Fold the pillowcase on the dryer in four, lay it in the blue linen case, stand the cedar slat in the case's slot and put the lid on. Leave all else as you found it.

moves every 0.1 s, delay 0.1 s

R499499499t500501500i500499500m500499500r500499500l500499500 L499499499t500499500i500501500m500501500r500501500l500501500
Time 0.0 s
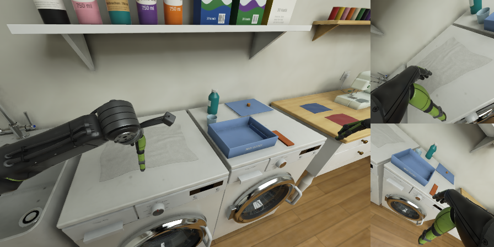C534 R634579329499600500470500595096t515488623i521606624m504606625r487607622l472604602e621528237 L462587334500600501531500405096t515512623i521394624m504394625r487393622l472396602e401560281

R494499501501499501500t500512501i500488501m500488500r500488500l500491505 L495501502t500489501i500512501m500512500r500512500l500509505
R486500504502498504500t500511501i500487501l500492504 L488503507i500513501l500508504
R472501509504497508500t500515501i500487501m500488500r500489500 L476508515t500485501i500513501m500512500r500512500
R459503513506496512500t500513500i500488500m500488500r500489500l501490504 L464512523500501500500t500487500i500512500m500512500r500512500l501510504
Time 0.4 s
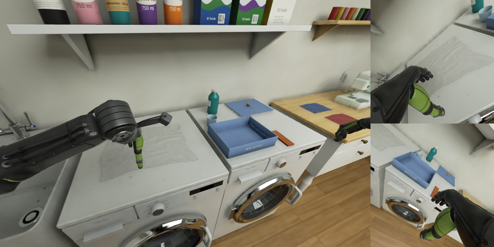C534 R630579331495600502468497595081t515498624i521594625m504596625r487596622l472596607e621529237 L459589337500600500530500405082t515502624i521406625m504405625r487404622l472404607e400560281

R450504516507494515500t500513500i500489500m500488500r500488500l500487502 L456515528t500487500i500511500m500512500r500512500l500513502
R445504518508493516500t500512500i500490500m500488500r500488500l500487501 L453516530t500488500i500510500m500512500r500512500l500513501
R444505519509493517500t500511500i500490500m500488500r500488500l500490500e509525510 L452516531t500489500i500510500m500512500r500512500l500510500
R445505519509493517500t500505500i500498500m500499500r500494500l500498499e509527513 L452516532501501500500t500495500i500502500m500501500r500506500l500502499
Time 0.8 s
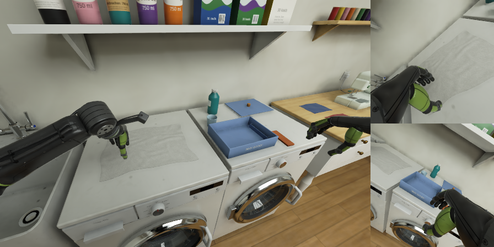C534 R608581339473596511462479590052t515514624i521581626m504581625r488582622l473580609e624535238 L440595349500600500529500404053t515487624i521419626m504419625r488418622l473420609e393564275

R444505519508493517500t501516497i500491499m500496499r500495500l500497500e508528517 L452516532t501484498i500509499m500504499r500505500l500503500
R444505519508494517500t500501500i500497500m500498500l500498500 L452516531501501500500t500500499i500502500m500501500l500502500
R444505519508494517500t501513498i500490499m500493499r500498500 L454516530t501488498i500510499m500507499
R445505518509493516500t499494501i500501500m500497500 L456515529501501500500t499505501i500499500m500503500
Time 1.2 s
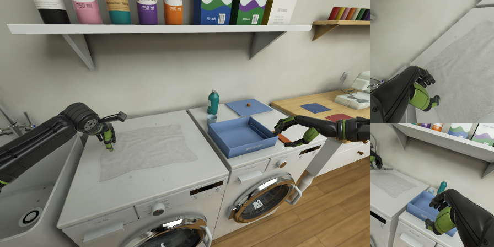C534 R582583348447583518462458582036t515524624i521573625m504576625r488576622l473577609e627546245 L419603364500600500528500404037t516477623i521426625m504423625r488425622l473423609e391568273

R444506518509493516500m500499500 L464512523
R444506518508494517500 L475508516e507499507
R445506517508494516500 L487503509e504497503
R447506517508493516500 Lt500501500
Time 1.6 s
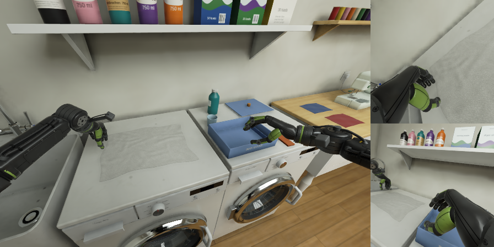C534 R557586356427565521467439572039t515520624i521574625m504574625r488575622l473577609e628557259 L406608373500600500527500404039t515480624i521426625m504426625r488425622l473423609e394569275

R449506517507495513500
R450507519505497509500
R454508519501500502500
R459509520497504493500
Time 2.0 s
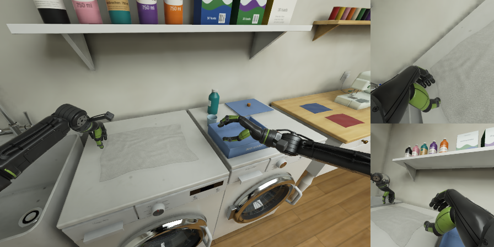C534 R535588365416550520473428564040t514519624i521574625m504574625r488575622l473577609e622561279 L405608373500600500527500404040t515481624i521426625m504426625r488425622l473423609e394568275

R464508520493507485500e484494530
R466508520491509481500e480484531 Le501500501
R467508522491510479500
R469509522490510479500
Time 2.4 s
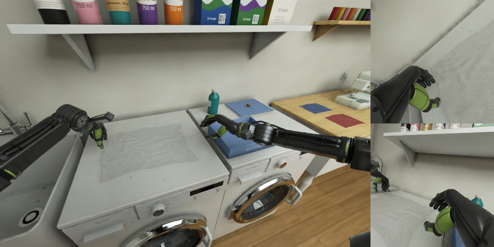C534 R519594374431570521466444575040t514519624i521574625m504574625r488575622l473577609e614558293 L405608373500600500527500404040t515481624i521426625m504426625r488425622l473423609e394568275

R469508523490510479500 L499499499
R468509523490510478500
R468510523491510478500e439467534
R467510522491510478500e436483531
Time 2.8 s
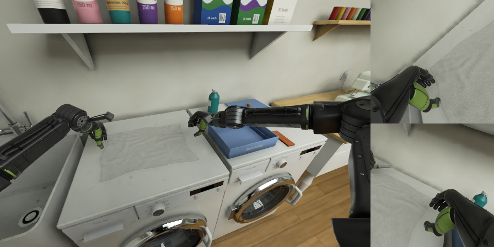C534 R507600385460590516463468587040t514519624i521574625m504574625r488575622l473577609e595541310 L405608373500600500527500404040t515481624i521426625m504426625r488425622l473423609e394568275

R467511521490510479500e434496528
R468510520490509481500e435508524
R472510517492507484500e441515518
R480508511494505488500
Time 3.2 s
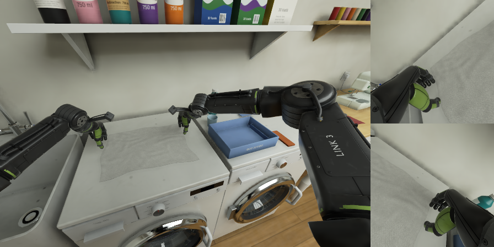C534 R495606394491599504470493595040t514519624i521574625m504574625r488575622l473577609e568538321 L406608373500600500527500404040t515481624i521426625m504426625r488425622l473423609e394568275

R489504506497503493500
hold
hold
hold
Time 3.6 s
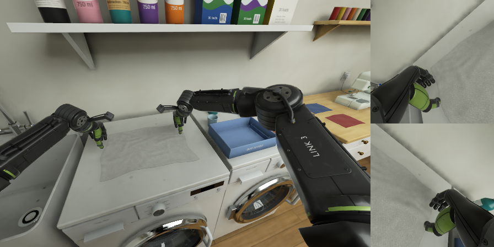C534 R491608397500600500473500596040t514519624i521574625m504574625r488575622l473577609e555541324 L406608373500600500527500404040t515481624i521426625m504426625r488425622l473423609e395568274

R500499499500500500500
hold
hold
hold
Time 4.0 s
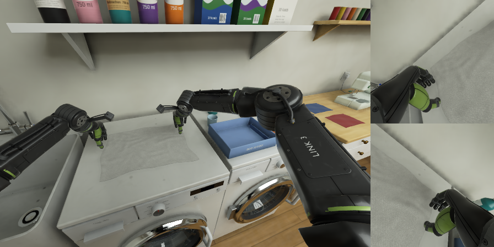C534 R491608397500600500473500596040t514519624i521574625m504574625r488575622l473577609e555541324 L406608373500600500527500404040t515481624i521426625m504426625r488425622l473423609e394568274

hold
R501498498 L501497498
R501497498 L501497498
hold
hold
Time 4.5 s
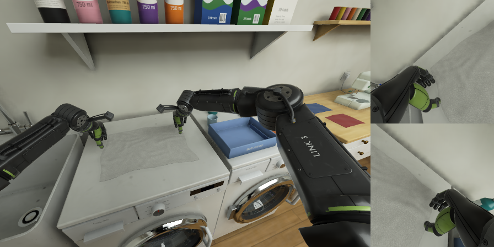C534 R491607397500600500473500596040t514519624i521574625m504574625r488575622l473577609e555541324 L406608373500600500527500404040t515481624i521426625m504426625r488425622l473423609e394568274

hold
R501502498 L502502498
R502509495 L505509497
R502515494500501500500 L507514497500501500500
R502516494 L507516497
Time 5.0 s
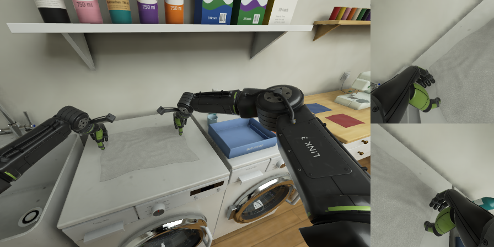C534 R491610396500600500473500596040t514519624i521574625m504574625r488575622l473577609e555541324 L407610372500600500527500404040t515481624i521426625m504426625r488425622l473423609e394569274

R502514495 L506515497
R502512497 L503513498
R501511498 L501510499
R500509498 L501508499
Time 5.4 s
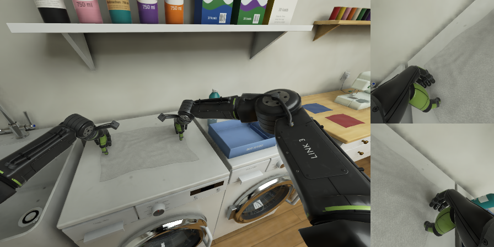C534 R492617394500600500474500596040t514519624i521574625m504574625r488575622l473577609e556544325 L409617372500600500526500404040t515481624i521426625m504426625r488425622l473423609e394573274

R500506498 L501507498
R500505499 L500505498
R500504499 L500504499
R500503499 L500504499
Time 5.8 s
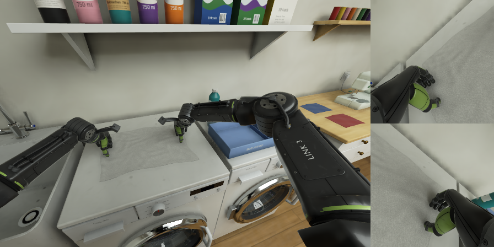C534 R491620394500600500474500596040t514519624i521574625m504574625r488575622l473577609e555546325 L409620372500600501526501404040t515481624i521426625m504426625r488425622l473423609e395574273

R500504499 Lm500499501
Rt501500500
L500505499
hold
Lt501500500
hold
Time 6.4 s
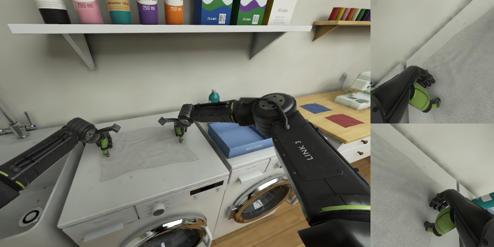C534 R491620395500600500474500596040t514519624i521574625m504574625r488575622l473577609e555547326 L409620372500600501526501404040t515481624i521426625m504426625r488425622l473423609e395575274

Rt501501501i500501501m500501501 Lm500498501
Rt501505500i500496500m500496500r500495500l500496500 Lt500495500i500504500m500504500r500505500l500504500
hold
Rt501506500i500494500m500495500r500495500l500496500 Li500504500m500505500r500505500l500504500
Rm500495500r500495500l500495500 Lt501495500i500504500m500504500r500505500l500505500
R501504499t500504500i500496500m500495500r500495500l500495500 Li500504500m500504500r500505500
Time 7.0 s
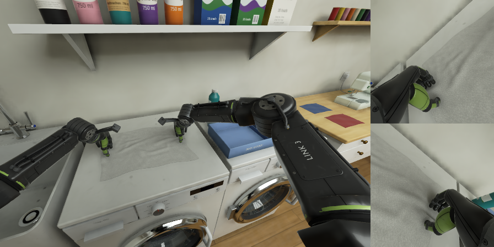C534 R491620395500600500474500596033t515522624i521570625m504570625r488570622l472573609e555547326 L409620372500600501526501404035t514479624i521429625m504430625r488430622l473427609e395575275

Rt500505500i500495500m500495500r500494500l500495500 Lt501495500i500504500m500504500r500505500l500505500
Rt500505500i500495500m500495500r500494500l500495500 Lt501494500i500504500m500504500r500505500l500505500
Rt500505500i500495500m500495500r500494500l500495500 Li500504500m500504500r500505500l500505500
Rt500505500i500495500m500495500r500494500l500494500 Lt500493499i500504500m500504500r500505500l500505500
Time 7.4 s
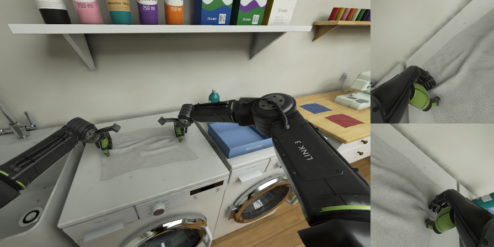C534 R491620395499600500474500596024t515526625i521565625m504564625r488564622l472567609e555547326 L409620372500600501526501404028t515477625i521434625m504435625r488436622l472433609e395574275

Rt500506500i500495500m500495500r500494500l500494500 Lt500493499i500504500m500504500r500505500l500505500
Rt500506500i500495500m500495500r500494500l500494500 Li500504500m500504500r500505500l500505500
Rt501507500i500494500m500495500r500494500l500494500 Lt500495500i500504500m500504500r500505500l500506500
Rt501507500i500494500m500495500r500494500l500494500 Lt501496500i500504500m500504500r500506500l500506500
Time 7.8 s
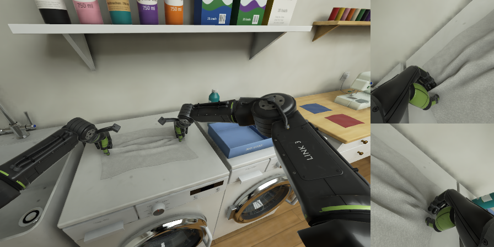C534 R491620395500600500474500596014t514530625i521559626m504558625r488556622l472560609e555547326 L409620373500600501526501404018t514472624i521439625m504440625r488442622l472439609e395575275

Rt501508499i500494500m500495500r500494500l500494500 Lt501496500i500504500m500504500r500506500l500506500
Rt501508499i500493499m500495500r500494499l501494500 Lt501495500i500504500m500504500r500506500l500506500
Rt500508499i500492499m500495500l501495500 Lt501494500i500504500m500504500r500506500l500506500
Rt500506500i500493499m500495500 Lt500494500i500504500m500504500
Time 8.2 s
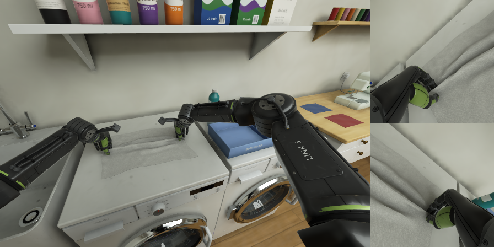C534 R491620395499600500474500596001t515537625i521553626m504552625r487549622l472552610e555547326 L409620372500600501526501404011t515470624i521444625m504445625r487449622l472446610e395575275

R501505499500500499500t500502499i500496499m500499499 Lt500492499i500504500m500504500
Rt501516495i499490497m500495498 Lt500491499i500504500m500504500
Rt503529487i498483493m501491496 Lt501491499i500505500m500504500
Rt505540479i497478489m501488494 Li500505499m500504500
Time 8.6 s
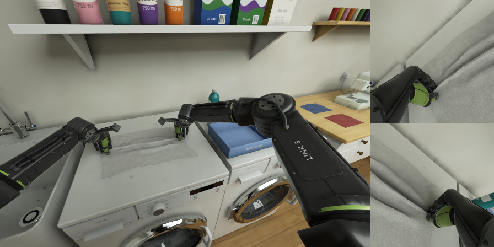C534 R491620395500600500474500596000t515538625i521551626m504550625r487547621l473549610e554547326 L409620372500600500526500404002t514466625i521448625m504449625r487453622l472451609e395574275

Lt501492499
Lt501494499i500501500m500501500
Lt502483494i499508497m500503498
Lt504469487i498515494m501508496
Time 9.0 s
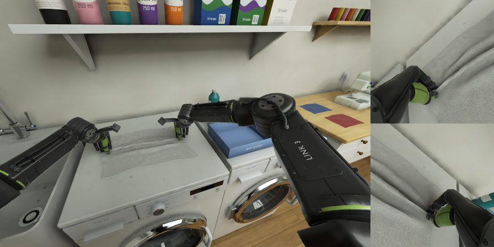C534 R491620395500600500474500596000t516540625i522551626m507549626r487547621l473549610e554547326 L409619373500600501526501404000t514464626i521450626m504452626r487453622l472451609e395574275

Rt504537480 Lt506460479i497521490m501511494
hold
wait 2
R501501499 L500501499
R501494499500500500500 L500495499t505460480i496521490m499511494
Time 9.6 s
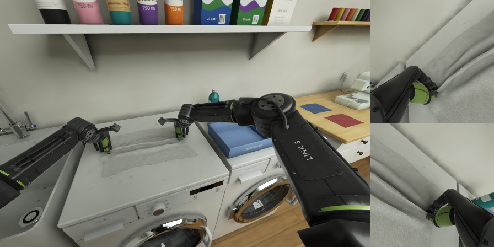C534 R491620395500600500474500596000t516540625i522551626m507549626r487547621l473549610e554547326 L409620373500600501526501404000t515463625i522451625m506452626r487453622l472451609e395575275

R503480500502500501500 L502480499501499500500
R505463501505499501500 L506463498504499501500t505460479
R508450501509497502500e516476493 L510449496508498503500t505460479
R510443503511497503500e519474491 L512443495511497503500
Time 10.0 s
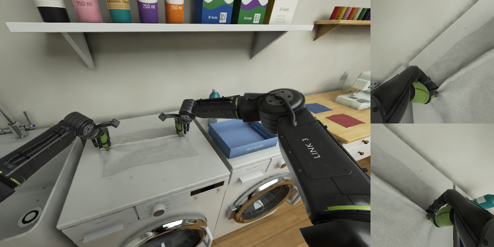C534 R492612395499600503473497596000t516540625i522551626m507549626r487547621l473549610e559542324 L410612371499600503527503404000t515462625i522450625m505452626r487453622l472451609e394571273

R511443506510496504500e519479491 L514443495511496503500
R510448508509495503500 L514448495509495503500
R507461508507496502500 L512461496507495503500
R505474505505497502500 L508474497505497502500
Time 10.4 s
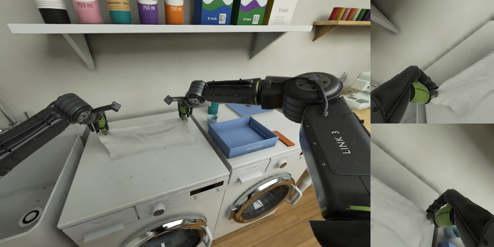C534 R496588399494598519468480593000t516540625i522551626m507549626r487547621l473549610e567533320 L415588371494598518532519407000t515462625i522450625m505452626r487453622l472451609e391564273

R503487502 L503487498
R501495500501499500500
hold
hold
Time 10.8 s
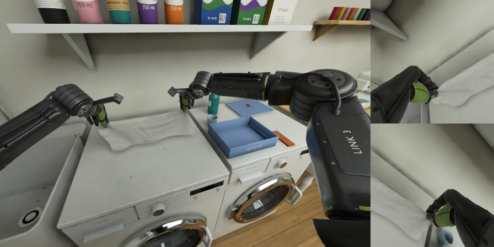C534 R498581400492597523465476591000t516540625i522551626m507549626r487547621l473549610e570531319 L417581370492597522535524409000t515462625i522450625m505452626r487453622l472451609e392561273

hold
hold
hold
hold
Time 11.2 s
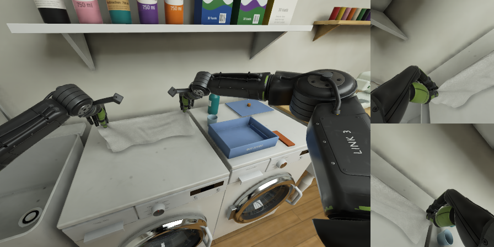C534 R498582400492597523465476590000t516540625i522551626m507549626r487547621l473549610e570532319 L417581370492597522534524409000t515462625i522450625m505452626r487453622l472451609e392561273

hold
hold
hold
hold
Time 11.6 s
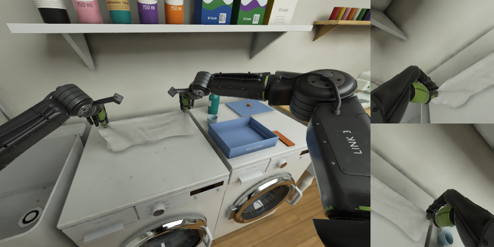C534 R498582400492597523465476590000t516540625i522551626m507549626r487547621l473549610e570532319 L417581370492597522534524409000t515462625i522450625m505452626r487453622l472451609e392561273

hold
hold
hold
hold
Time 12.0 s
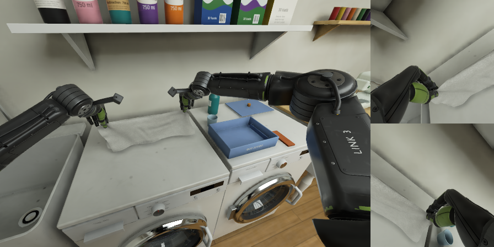C534 R498582400492597523465476590000t516540625i522551626m507549626r487547621l473549610e570532319 L417581370492597522534524409000t515462625i522450625m505452626r487453622l472451609e392561273

hold
hold
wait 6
R502501493 L502502493500499500500
R504505487500500501500 L505505486e494502494
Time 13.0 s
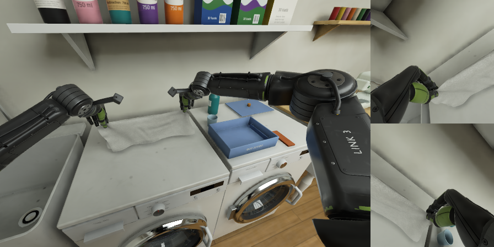C534 R498582400492597523465476590000t516540625i522551626m507549626r487547621l473549610e570532319 L417581370492597522534524409000t515462625i522450625m505452626r487453622l472451609e392561273

R508510478 L508510477e490504490
R511513471e519499493 L512513470
R513516466498500500500e521500492 L513516465498500500500
R513518465497500499500e521503492 L513517464497500499500
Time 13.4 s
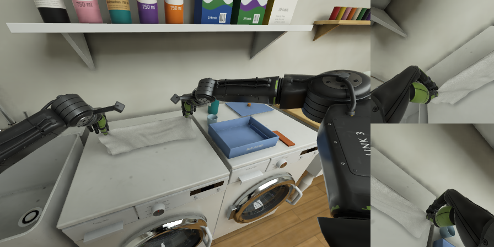C534 R501586392491597523465475591000t516540625i522551626m507549626r487547621l473549610e577531316 L421586361491597522535524409000t515462625i522450626m505452626r487453622l472451609e387563269

R513522466496500499500e520506493 L513521466497500499500
R512524468496500499500e517508495 L513524468497500499500
R512527470497500498500e516515497 L512526470496500499500
R511529471497500498500e517522498 L511528471496500499500
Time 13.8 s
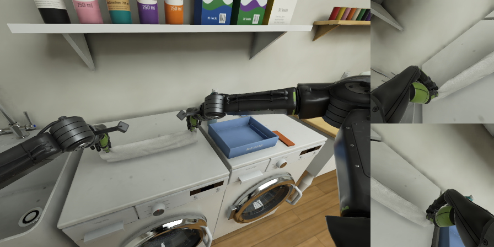C534 R506596377492598519465480592000t516540625i522551626m507549626r487547621l473549610e586534313 L427595347493598519536520409000t515462625i522450626m505452626r487453622l472451609e383568263

R510528472e513520498 L511529472497500499500
R509527474498500500500 L510527473498500499500
R509525476 L508525476
R508522479499500499500 L507521479499500499500
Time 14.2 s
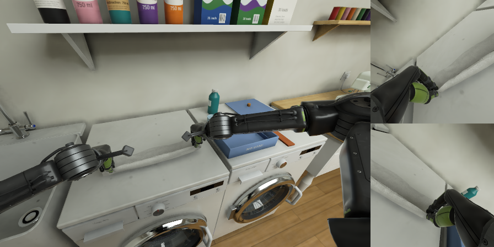C534 R511608365494599515465483592000t516540625i522551626m507549626r487547621l473549610e592542312 L431608334494599515536516408000t515462625i522450626m505452626r487453622l472451609e381574259

R506518482 L507518482
R505516484 L506516484
R504511488 L504512488
R503507491 L503507492
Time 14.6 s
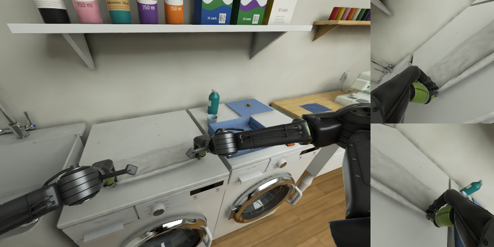C534 R514617357495599515465484592000t516540625i522551626m507549626r487547621l473549610e596547311 L434616327495599514536515408000t515462625i522450626m505452626r487453622l472451609e380579256

L502503496
L500500498
hold
hold
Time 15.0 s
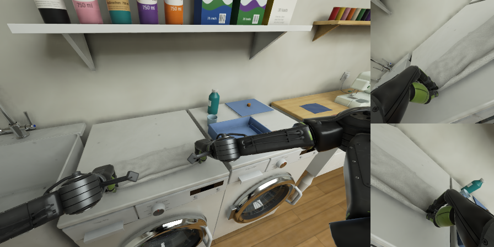C534 R514619355495599514465485592000t516540625i522551626m507549626r487547621l473549610e596548311 L435619325495599514536515408000t515462625i522450626m505452626r487453622l472451609e380580256

R500500499
hold
Rt503533483i497482491m498491494r500503501l499502500 L500499499t504465483i497518492m500509495r500497500l500498500
R501500498t501513493i498498498m498504498r500509501l498511501 L501499498t502485493i499502498m499495499r499489501l498490501
R501499496t499488500i499516500m498517500r499520502l498524501 L502499496t500509499i500483501m498483501r499480501l499478501
R502498494t499478501i500521500m500523502r500521500l500522500 L502499494t500519499i500477500m498476500r500479500l500477500
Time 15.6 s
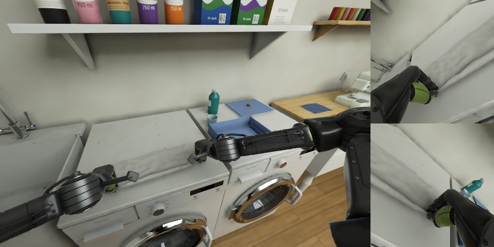C534 R515619355495599514465485592000t515541623i521554626m504552625r487552622l471555610e597548311 L435619324495599514536515408000t515462625i522449626m506449625r487447622l471445610e380580256

R503497493t500474501i500521499m500518500l501514499 L502498492t500523500i499477499m499478500r501486499l501486499
R503496491t500485500i500512499m500511499r501508499l502507499e503497497 L503496491t500515500m500488499r501491499l502493499
R502493491t500495500r500506499l501504499 L503492491t500504500i500495499r500494499l501496499
R502487492i500500501 L502488492
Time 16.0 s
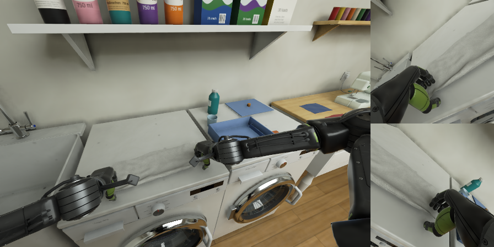C534 R516618352494599514465484592041t515518624i521575625m504573625r488571622l472575610e598548309 L437618321495599514536515408042t515482624i521425625m504425625r488428622l472426610e380581255

R502484494t500501500i500499500r500503500 L502484494i500501500r500498500
R500482497500501500500i500499500l500501500 L501480497e500488505
R494483499499505501500 L496473498e497483502
R488482501499511501500 L487465497499498500500e493480497
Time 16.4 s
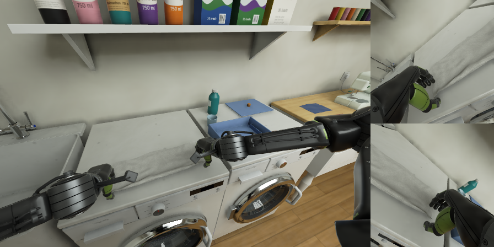C534 R516612350494599514467485593040t515519624i521574625m504574625r488575622l472577609e600546307 L437610320495599514536515408041t515481624i521426625m504425625r487425622l472423609e380577256

R482486501498517501500 L475462495497495499500e488477489
R476493501498522501500 L463465492496494498500e484479478
R474498502498525501500e447488525 L453468490496492498500
R473499502498526501500 L449470490495491497500
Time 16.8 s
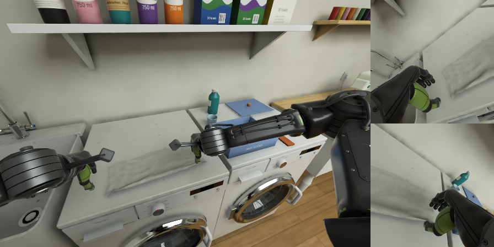C534 R508608351496599512494488599040t515519624i521574625m504574625r488575622l472577609e587540315 L424595317496599509543510410041t515481624i521426625m504425625r487425622l472423609e375568251

R474499502498526501500 L451471490495492497500
R475500501497526501500 L454473490495492498500
R475500502497525501500 L462477491496493499500
R475500502498525501500e451502506 L473483494498495499500
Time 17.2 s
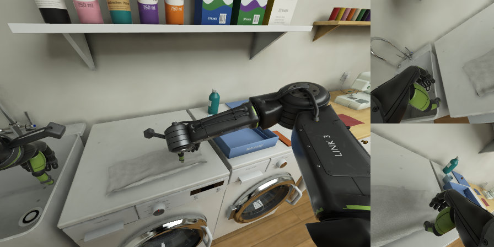C534 R497608353499600509533492594040t515519624i521574625m504574625r488575622l472577609e565539323 L404583313499600502554502416041t515481624i521426625m504425625r487425622l472423609e370562238

R476500502498525501500 L485490497499497500500
R476500502498525501500 L495495498
R476500503498525501500
R476500503498525501500 L502499499500500500500
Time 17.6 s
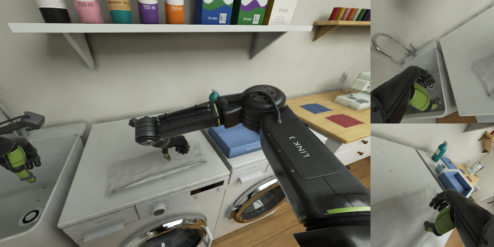C534 R486608354501600505567496574040t515519624i521574625m504574625r488575622l472577609e544541325 L398580311500600500557500418041t515481624i521426625m504425625r487425622l472423609e369560235

R477499502498525502500
R478500502498524502500
R482500501498519501500
R488499501499514501500
